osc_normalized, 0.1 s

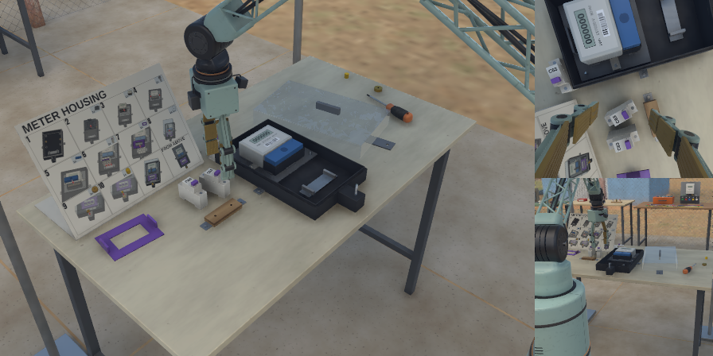R 946 185 106, -1 -1 -100, -91 41 0, 104. Camera 82 963 966, 52 -58 -62, -74 -67 0

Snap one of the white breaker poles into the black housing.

[0.031, 0.104, 0.000, 0.002, -0.005, 0.161, -0.15]
